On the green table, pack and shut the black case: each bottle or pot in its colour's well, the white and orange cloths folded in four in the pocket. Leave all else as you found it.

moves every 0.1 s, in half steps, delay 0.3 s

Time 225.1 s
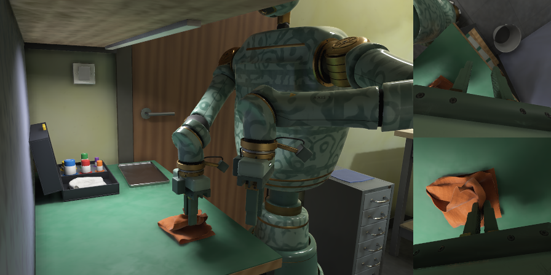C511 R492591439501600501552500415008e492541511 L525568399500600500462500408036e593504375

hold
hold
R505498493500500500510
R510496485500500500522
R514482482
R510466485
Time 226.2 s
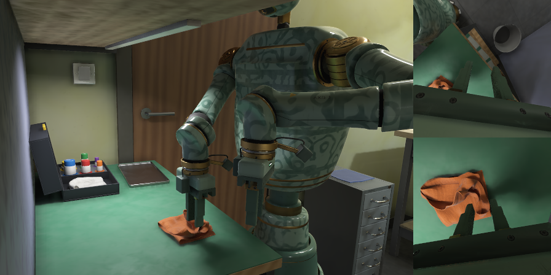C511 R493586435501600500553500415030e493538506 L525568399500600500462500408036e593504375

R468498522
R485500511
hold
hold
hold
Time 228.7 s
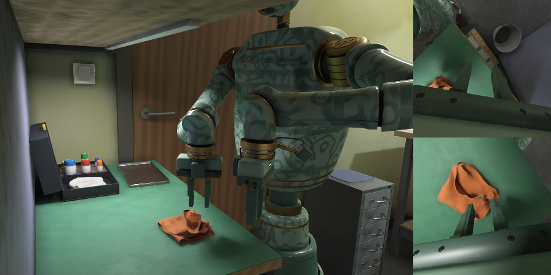C511 R497581444500600500600500493029e488541514 L525568399500600500462500408036e593504375

hold
hold
R500512500
R498526499
R500536500
R500538500
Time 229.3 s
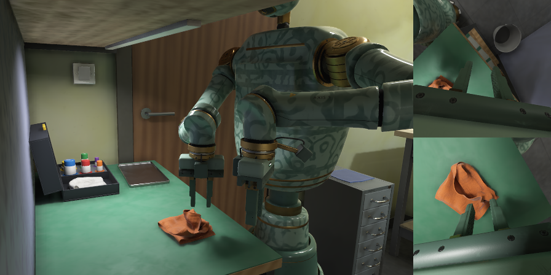C511 R497581444500600500600500497029e489542514 L525568399500600500462500408036e593504375

R500532500
R500524500
R500512500
R500504500500500500497
R499500502500498500496
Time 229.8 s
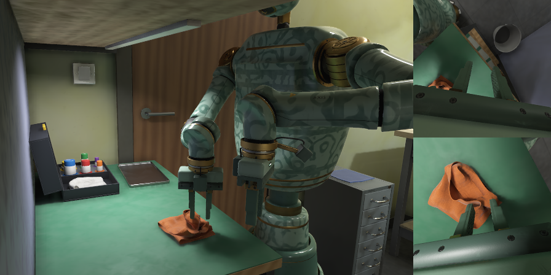C511 R497590444500600501600500497029e491544515 L525568399500600500462500408036e593504375

R500498500500500500492
R502498501
hold
hold
R500500500500500500492
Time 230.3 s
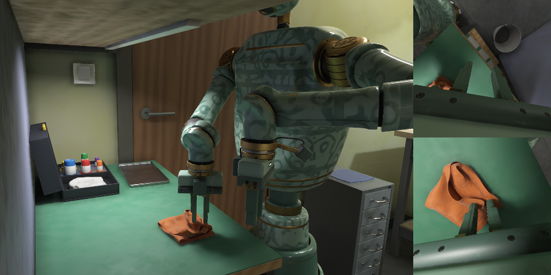C511 R497591444500600501600500498018e492545515 L525568399500600500462500408036e593504375

hold
R502498501
hold
hold
R500500500500500500496
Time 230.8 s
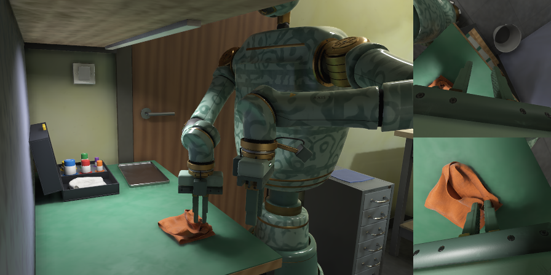C511 R497591444500600501600500497010e492545515 L525568399500600500462500408036e593504375

hold
R502500501500500500505
hold
R502498501499500502495
hold
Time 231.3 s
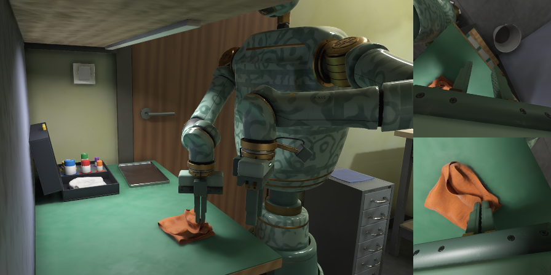C511 R497591444500600501600500497002e492545515 L525568399500600500462500408036e593504375

hold
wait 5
R504496500501502503500
R510492495501508509500
R518492492500514515500
R523494492503516520500
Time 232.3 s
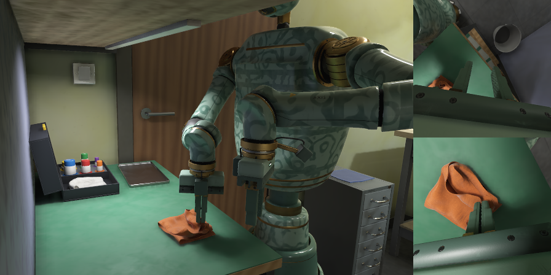C511 R498591444500600500600500497001e492545515 L525568399500600500462500408036e593504375

R523502492504518523500
R521508491502518522500
R516508493502514516500
R510506497500510511500
R504504500
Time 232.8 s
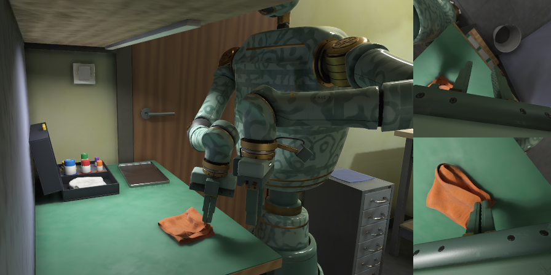C511 R502590442485599504598515485001e497544511 L525568399500600500462500408036e593504375

hold
hold
hold
Re485488494
Re468474489
Re460468487
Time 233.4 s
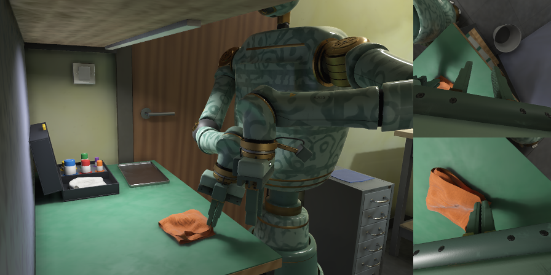C511 R504592441477597505595524478001e501544508 L525568399500600500462500408036e593504375

R502500501502502501520e465466486
R511502500e482476485
R519494497501500498520e494484487
R516468498
R504444501499504497504
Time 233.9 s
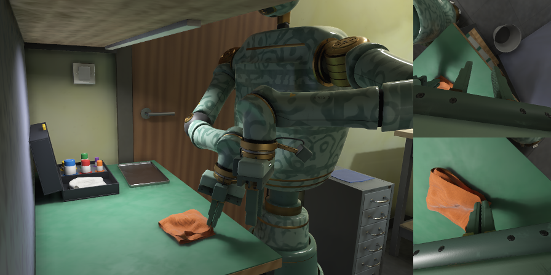C511 R505592441476597506594525477004e493538506 L525568399500600500462500408036e593504375

R486450509496516494500
R470470516495528491503
R464490520493532491500
R462500520494534489504
R462504520494532489500
